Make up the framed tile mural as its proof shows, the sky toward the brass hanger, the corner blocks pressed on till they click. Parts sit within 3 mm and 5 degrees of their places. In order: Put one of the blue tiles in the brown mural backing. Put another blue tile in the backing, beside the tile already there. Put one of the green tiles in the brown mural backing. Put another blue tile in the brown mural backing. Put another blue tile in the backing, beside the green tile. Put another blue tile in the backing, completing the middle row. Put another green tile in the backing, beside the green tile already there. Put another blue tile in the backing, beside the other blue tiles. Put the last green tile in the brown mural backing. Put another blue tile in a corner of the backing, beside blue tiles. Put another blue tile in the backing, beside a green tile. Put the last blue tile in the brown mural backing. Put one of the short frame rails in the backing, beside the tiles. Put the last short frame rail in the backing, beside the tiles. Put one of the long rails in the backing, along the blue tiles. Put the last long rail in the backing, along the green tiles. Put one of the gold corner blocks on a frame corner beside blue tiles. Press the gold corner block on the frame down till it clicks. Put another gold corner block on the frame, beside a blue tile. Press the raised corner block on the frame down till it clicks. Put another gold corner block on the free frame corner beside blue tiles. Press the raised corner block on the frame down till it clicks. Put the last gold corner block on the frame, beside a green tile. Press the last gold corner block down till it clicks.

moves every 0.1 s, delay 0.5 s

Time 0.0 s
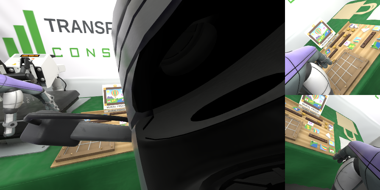C520 R505549285500600499513501599096t515488623i521606624m504606625r487607622e576499273 L420540313500600500488500401096t515512623i521394624m504394625r487393622e376542251 E507520

hold
R501500500
R502500501 L501500499e499496497
R508500502 L504500497e499495497
R516500503 L507500495e498495496
R526500506 L511500492e500497500
R534500508 L514500490
R540500509 L517500488
R543500510 L518500487e502498506
R544500510 L518500487e502496506
R544500510 L517500487e503496507
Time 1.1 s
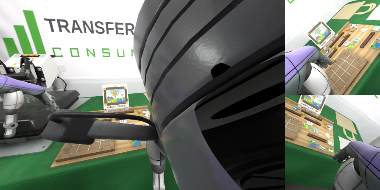C520 R509549286500600500513500599096t515488623i521606624m504606625r487607622e583501270 L422540312500600500488500401096t515512623i521394624m504394625r487393622e376540250 E507520

R545500510 L518500486e504498510
R544500510 L518500487e504494509
R543500510 L519500487e504494510
R543500510 L518500486e504492509
R543500510 L518500487e504492510
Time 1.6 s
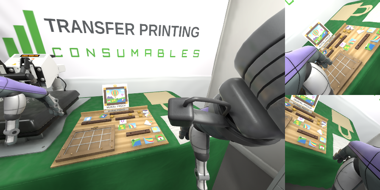C520 R531549291500600499513501599096t515488623i521606624m504606625r487607622e604512256 L431540305500600500488500401096t515512623i521394624m504394625r487393622e377539253 E507520

R543500510 L518500487e505492511
R537500509 L515500489e504494510
R528500507 L511500492e503494508
R519500505 L507500495e503495505
R510500502 L504500497e501496502
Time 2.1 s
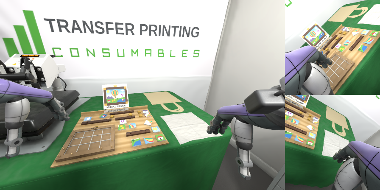C520 R553549297500600499512501599096t515488623i521606624m504606625r487607622e617522239 L441540298500600500488500401096t515512623i521394624m504394625r487393622e379536258 E507520

R504500501 Le500497499
hold
L500500500
hold
Re499502502 Le500500500
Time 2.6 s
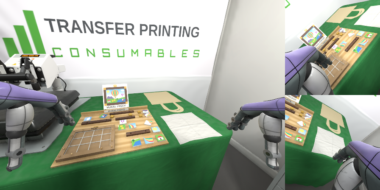C520 R569550300500600500512500599096t515488623i521606624m504606625r487607622e621526230 L447541294500600500488500401096t515512623i521394624m504394625r487393622e381534261 E507520

R500497500e499503504 L500497500e500499502
R500491499e499501506 L500491499e503496504
R500482499e499496507 L500483500e504489505
R499476500e498491508 L500476500501500500500e505485506
R499474500501500500500e497491510 L500474500e507484509
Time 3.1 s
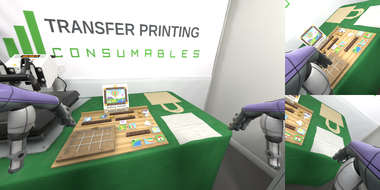C520 R569550300500600500513500599096t515488623i521606624m504606625r487607622e621527230 L447541293500600500487500401096t515512623i521394624m504394625r487393622e381533261 E507520

R500477500e497491508 L500477499e506484507
R501481500e498490505 L500481500e503485503
R500484500e498489503 L500485500e502487500
R500481500e498486503 L500481500e502484501
R500479500e497485504 L500479500e502481500
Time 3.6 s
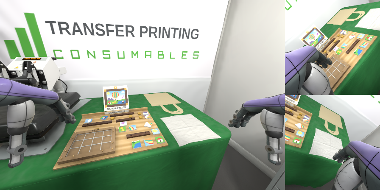C520 R569547302500600500513500599096t515488623i521606624m504606625r487607622e620531235 L447538295500600501487501401096t515512623i521394624m504394625r487393622e383534266 E507520

R500481500e497487504 L500481500e502482499
R500483500e497488503 L500483500e501483498
R500485501e498487501 L500485501e500483495
R500493501499500500500e498494502 L500492501499500500500e500490497
R500500501e498501503 L500499501
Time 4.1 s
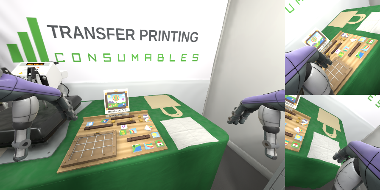C520 R570546304500600501513499599096t515488623i521606624m504606625r487607622e619534239 L448537297500600501487501401096t515512623i521394624m504394625r487393622e385535269 E507520

hold
hold
hold
hold
B502500503
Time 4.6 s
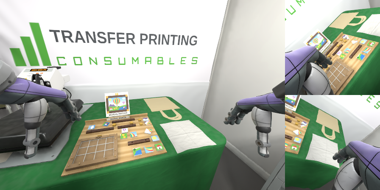C520 R570550306500600499513501599096t515488623i521606624m504606625r487607622e619539243 L448541299500600500487500401096t515512623i521394624m504394625r487393622e385538270 E507520

B506499510
B512498521
B519498533
B525498544
B531498553
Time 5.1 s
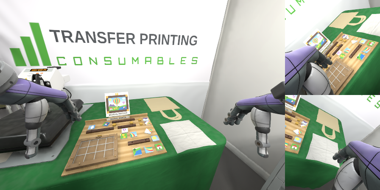C520 R570550306500600500513500599096t515488623i521606624m504606625r487607622e619540243 L448540299500600500487500401096t515512623i521394624m504394625r487393622e385538270 E507520

B536497561
B539497568
B543497574
B546497580
B547497580
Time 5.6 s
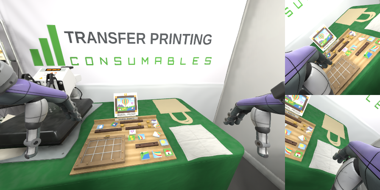C520 R570549307500600500513500599096t515488623i521606624m504606625r487607622e619540239 L448540299500600500487500401096t515512623i521394624m504394625r487393622e386538271 E507520

B548497583
B548497583
B547497582
B546498580
B543498574
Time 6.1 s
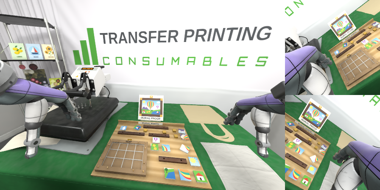C520 R570550306500600499513501599096t515488623i521606624m504606625r487607622e618539243 L448540299500600500487500401096t515512623i521394624m504394625r487393622e385538270 E507520

L499500499 B540497569
B535497561
B531497554
B525498545
B519498534
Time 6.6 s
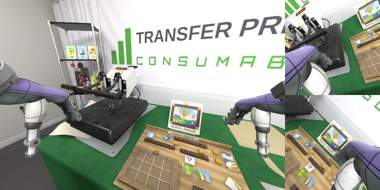C520 R570550306500600499513501599096t515488623i521606624m504606625r487607622e618539243 L448540299500600500487500401096t515512623i521394624m504394625r487393622e385538270 E507520

B513499522
R500499497 B507499512
hold
hold
hold
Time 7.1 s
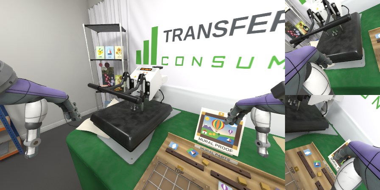C520 R570550306500600499513501599096t515488623i521606624m504606625r487607622e618539242 L448540299500600500487500401096t515512623i521394624m504394625r487393622e385538269 E507520

hold
hold
E498503
E487521
E468551
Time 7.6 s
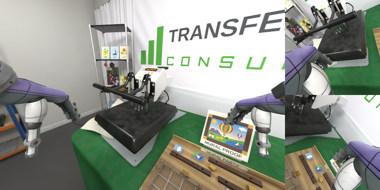C520 R570549306500600500513500599096t515488623i521606624m504606625r487607622e619540243 L448540299500600500487500401096t515512623i521394624m504394625r487393622e385538270 E507520

E446585
E432608
E427615
E437599
E457568
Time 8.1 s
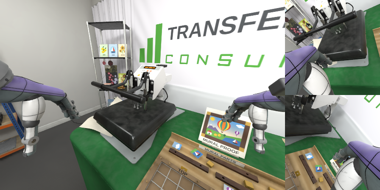C524 R566548310500600500508500600096t515488623i521606624m504606625r487607622e618538248 L445539297500600500492500400096t515512623i521394624m504394625r487393622e384536265 E505524

hold
hold
hold
hold
hold
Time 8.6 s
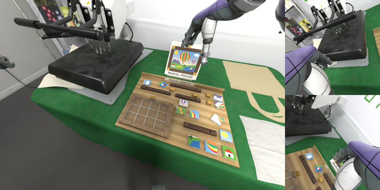C554 R535536332500600500475500597096t515488623i521606624m504606625r487607622e604526291 L424527281500600500525500403096t515512623i521394624m504394625r487393622e377525231 E486554

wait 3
Ri501500500m501500500r500484501
Ri502500500r500456492
Ri502500500m502500500r502438465
Rr503452448
Rr502478457
hold
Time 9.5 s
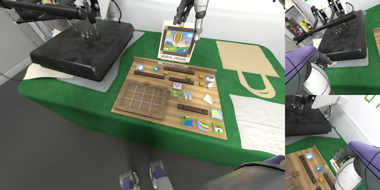C557 R532535334500600500472500596096t515488623i521606624m504606625r487606622e602525295 L423526280500600500528500404096t515512623i521394624m504394625r487393622e377524228 E484557

Rr500499493
Rr500501496
hold
R498502498498499501500
R495504496496499503500
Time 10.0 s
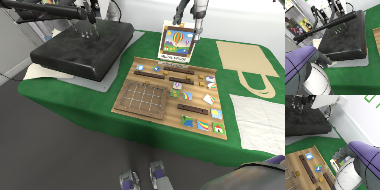C557 R532535334500600500472500596096t515488623i523606624m506606625r490540572e602525295 L423526280500600500528500404096t515512623i521394624m504394625r487393622e377524228 E484557

R491507493494498505500
R488509490491498507500
R485510488488497508500e502503499
R483510485486497510500e501503499
R480510481483497513500e502505498
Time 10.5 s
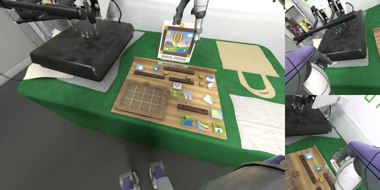C557 R531536334499600498472502596096t515488623i523606624m506606625r490540566e602526295 L423526280500600500528500404096t515512623i521394624m504394625r487393622e377524228 E484557

R478509477480498515500e501505498
R477505475477499516500e503505497
R475501473474500518500e501506498
R475497473471501519500e501507498
R475491474468503520500e501508498
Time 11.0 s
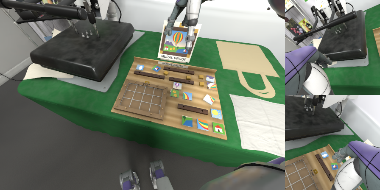C557 R524541327485596478466516593096t515488623i523606624m506606625r490540566e602528295 L423526280500600500528500404096t515512623i521394624m504394625r487393622e377524228 E484557

R477483476465505521500e501508497
R478476480461507522500e502509496
R481470488459508521500e503508496
R484466498456510521500e502509496
R488463509453512520500e503509495
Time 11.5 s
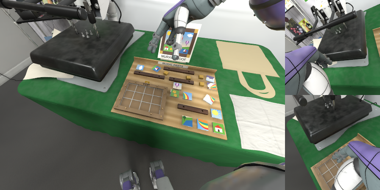C557 R510540312459568440457543579096t515488623i523606624m506606625r490540566e603531294 L423526280500600500528500404096t515512623i521394624m504394625r487393622e377524228 E484557

R492463522450513520500e503509495
R498467535447514518500e503509495
R503472548444516517500e503510494
R509483559442516516500e503510493
R515496568442516516500e503510493
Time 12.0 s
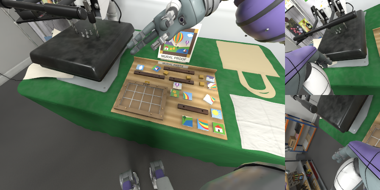C557 R499523305435494424443570543096t515488623i523606624m506606625r490540566e604536292 L423526280500600500528500404096t515512623i521394624m504394625r487393622e377524228 E484557

R520512573441516515500e503510493
R525529574439516514500e503510493
R529545571438515513500e504508492
R531560565437515513500e504507492
R533573555438515513500e504507492
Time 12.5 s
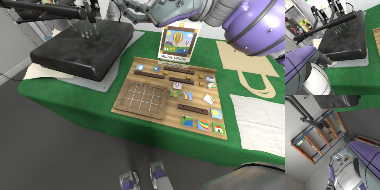C557 R500506331436424488425565489096t515488623i523606624m506606625r490540566e605541289 L423526280500600500528500404096t515512623i521394624m504394625r487393622e377524228 E484557

R533582541440514513500e504507492
R532587527442514513500e504506492
R532590515442514512500
R532583504447514507500
R534571497452514502500e503499496
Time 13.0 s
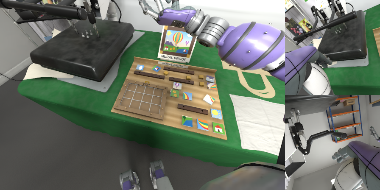C557 R515529370463453580407515466096t515488623i523606624m506606625r490540566e607545286 L423526280500600500528500404096t515512623i521394624m504394625r487393622e377524228 E484557

R534559489455512498500e503498496
R530548481459509498500
R526537476463507498500
R522528473467505499500
R520519472470504499500
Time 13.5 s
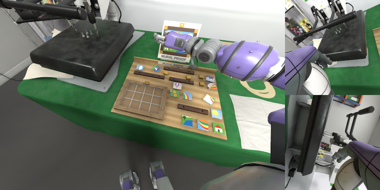C557 R531572381485534593403476493096t515488623i523606624m506606625r490540566e609545283 L423526280500600500528500404096t515512623i521394624m504394625r487393622e377524228 E484557

R518510475475502498500
R517503477479500498500
R514499479482499499500
R512497481485499500500
R510496483487499500500e502492500
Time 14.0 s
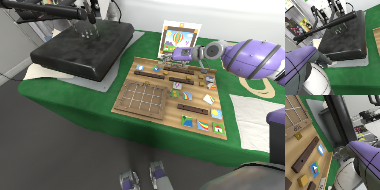C557 R547599367499589545404487525096t515488623i523606624m506606625r490540566e611543281 L423527280500600500528500404096t515512623i521394624m504394625r487393622e377524228 E484557

R508496486489499500500
R506496489491499501500
R504497491493500501500
R503498494496500500500
hold
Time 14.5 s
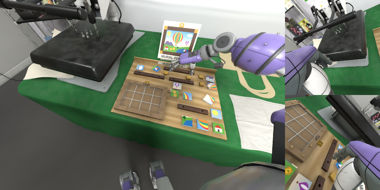C557 R555600355501599512404497528096t515488623i523606624m506606625r490540566e612540281 L423527280500600500528500404096t515512623i521394624m504394625r487393622e377524228 E484557

hold
Ri500498501
R500502500t500506501i500491501m500494500
R500505500t500511501i500486501m500488500
R500511500t500511501i501488500m500488500
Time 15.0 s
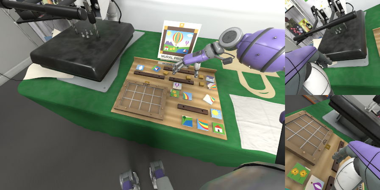C557 R557599349500600500404500527096t515488623i523606624m506606625r490540566e612539280 L423527280500600500528500404096t515512623i521394624m504394625r487393622e377524228 E484557

R499517500t500512500i501490500m500488500
R499526500t500507500i500496500m500490500
R500533500t500506500i500496500m500495500
R500533500t500502500i500501500m501500500
R500527500t500510500i500496500m500497500r500500499
R500515500t500502500i500498500m500498500r501500500
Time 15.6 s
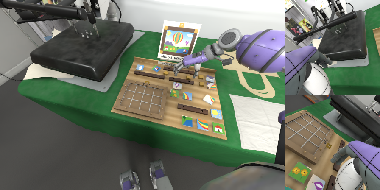C557 R557602349500600500404500527079t515499624i524591625m506594625r490540566e612540281 L423527280500600500528500404096t515512623i521394624m504394625r487393622e377524228 E484557

Rt500508500i500496500m500495500r500500499
Rt500498500i500501500m500499500r500500501
Ri500501500
R500501500m500501500
R500504500m500501500
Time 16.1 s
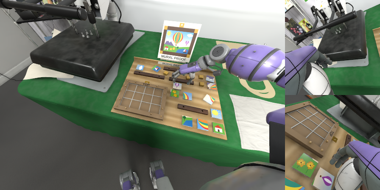C557 R557616349500600500404500527062t515509624i524586626m506587625r490541566e609546282 L423527280500600500528500404096t515512623i521394624m504394625r487393622e377524228 E484557

R500509500
R500511500r500500499
R499511500
R499509500
R500507500
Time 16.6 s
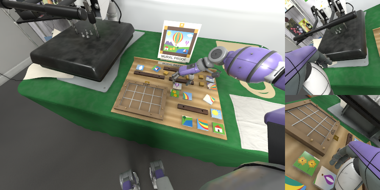C557 R557618349500600500404500527062t515509624i524586626m506585625r490540567e609546282 L423527280500600500528500404096t515512623i521394624m504394625r487393622e377524228 E484557

R501505500
R500504500
hold
hold
hold
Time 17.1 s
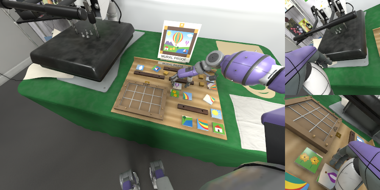C557 R557623349500600500404500527062t515509624i524586626m506585625r490540566e608549283 L423527280500600500528500404096t515512623i521394624m504394625r487393622e377524228 E484557

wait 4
R501502500
hold
R500502500
Ri500499500
hold
hold
R501502499
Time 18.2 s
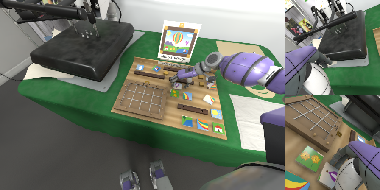C557 R557624349500600500404500527062t515509624i524586625m506586625r490540566e608549283 L423527280500600500528500404096t515512623i521394624m504394625r487393622e377524228 E484557

R501503499
hold
hold
hold
Ri500498500
R501503500
Rm500499500
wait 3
Rm500498500
R501503500i500497500
hold
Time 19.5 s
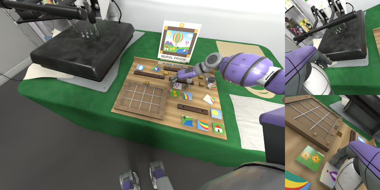C557 R557624349500600500404500527063t515509624i524586625m506586625r490540566e608550283 L423527280500600500528500404096t515512623i521394624m504394625r487393622e377524228 E484557

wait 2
R500500500i500501500
Rm500500501
R500501500i500502500
R500502500
hold
Rm500501500
